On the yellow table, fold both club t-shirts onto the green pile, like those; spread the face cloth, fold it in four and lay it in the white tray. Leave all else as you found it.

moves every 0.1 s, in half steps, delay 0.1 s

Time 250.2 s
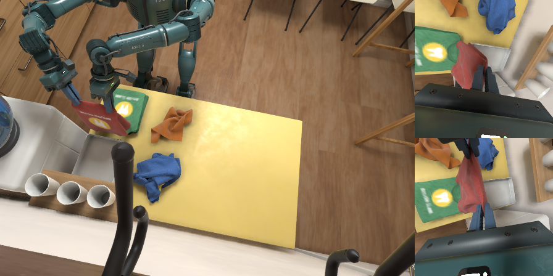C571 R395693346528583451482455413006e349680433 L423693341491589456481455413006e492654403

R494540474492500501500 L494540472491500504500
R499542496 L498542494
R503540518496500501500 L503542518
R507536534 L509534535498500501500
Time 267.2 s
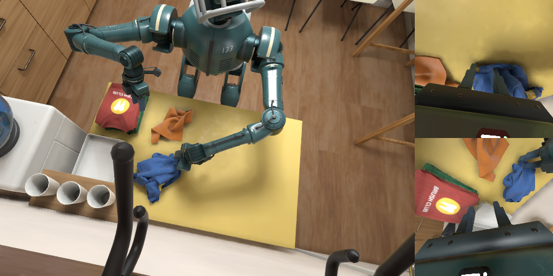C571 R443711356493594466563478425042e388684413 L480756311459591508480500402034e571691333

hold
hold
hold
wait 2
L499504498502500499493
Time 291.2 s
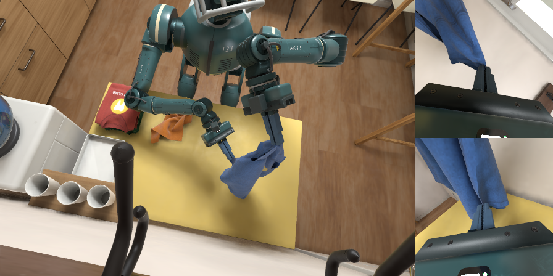C571 R533708301550538422416499445002e440715365 L549626291531542415557420480002e597631364

R476484499496500519500 L521498492500512500500
R469478497496500523500 L524498491501516502500
R464472495497502525500 L528500489501518502500
R464470495495502526500 L528500489500518500500
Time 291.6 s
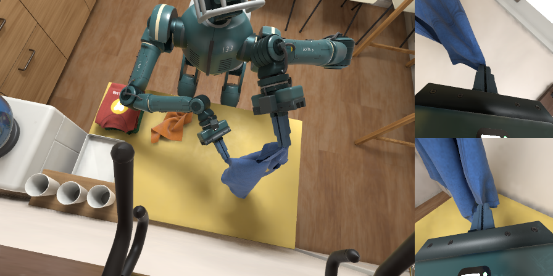C571 R528704301545543421417486446002e438710364 L553626290522543412555420475002e603633364

R462464495495500526500 L526498490500518500500e540516508
R460462496497500527500 L526498490500518500500e536516510
R459456494497500525500 L526498490500518500500
R461454494497500525500 L525498488502518499500
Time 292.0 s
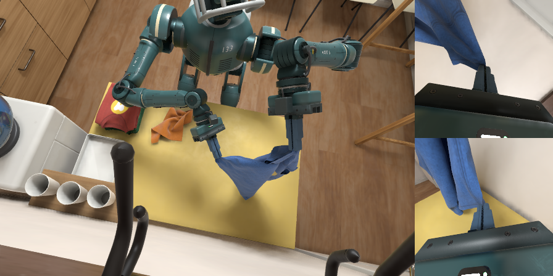C571 R519695300535548420422466447002e433697363 L560626287508543410550420466002e614639366

R459450492495502526500 L525498488502518499500
R463448493495502526500 L526498490501518502500
R467446493497500525500 L527500492501518502500
R469446493496500523500 L526500490500516500500
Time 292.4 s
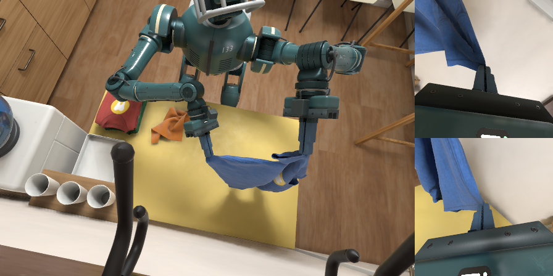C571 R510683298524551418430450448002e432685364 L566625285496544410545421459002e621644367

R471444492496502523500 L524498489500516500500
R475440490496502523500 L524498491500516500500
R484440491496500523500 L525500493500516500500
R488438490496500523500 L524498491500516500500
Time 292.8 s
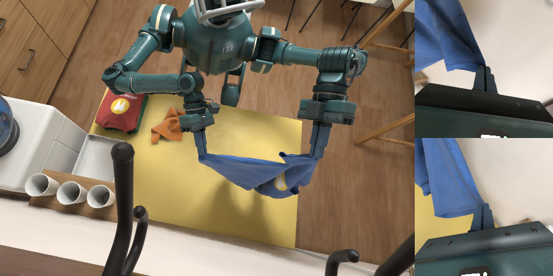C571 R505672296516552416438439450002e432677364 L571625283486544411540421454002e624648367

R489438489496500523500 L524498491502516499500
R491438488496502523500 L524500491502516499500
R494438490496502523500 L524498491500516500500
R496438489494500524500 L526498490500516500500
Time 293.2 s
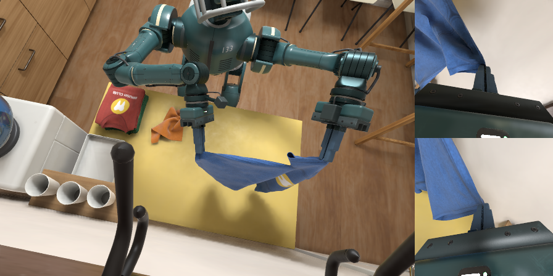C571 R503656293505552415452426452002e439663366 L577625281474545414533421448002e628652368

R499438487495500526500 L525498488501518502500
R506440487494500524500 L525498488501518502500
R509450490496500519500 L522500491500514500500
R506466493497502514500 L516500496500510500500
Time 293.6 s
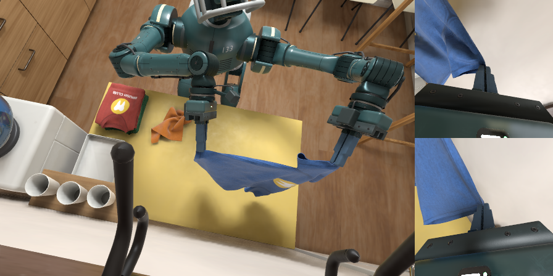C571 R504644291497549413465418455002e447654367 L582624278463545419527421444002e629655367

R502482495
R501496497499500503500 L502500499
Le500494504
hold
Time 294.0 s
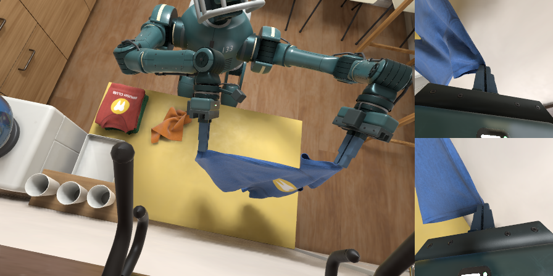C571 R504642290495548413468416456002e449652368 L583625278461545420526422444002e629655367

hold
hold
hold
hold
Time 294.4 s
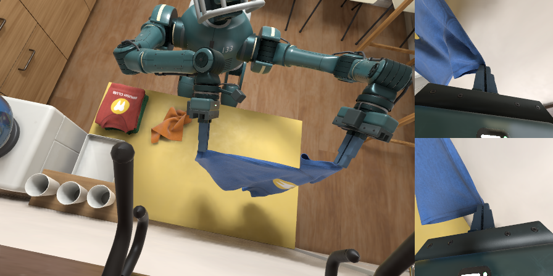C571 R504642290495548413468416456002e449652368 L583624278461545419526422444002e629655368

hold
hold
hold
hold
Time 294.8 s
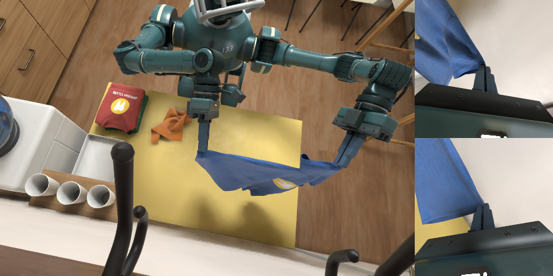C571 R504642290495548413468416456002e449652368 L583624278461545419526422444002e629655368

hold
hold
hold
hold
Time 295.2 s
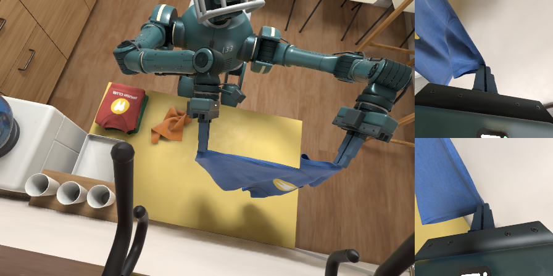C571 R504642290495548413468416456002e449652368 L583624278461545419526422444002e629655368

hold
hold
hold
hold
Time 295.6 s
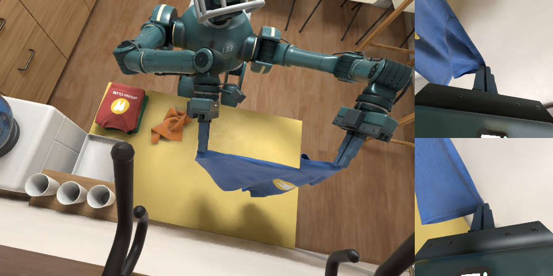C571 R504642290495548413468416456002e449652368 L583624278461545419526422444002e629655368

hold
hold
hold
hold
R497500493 L496500491499500496500
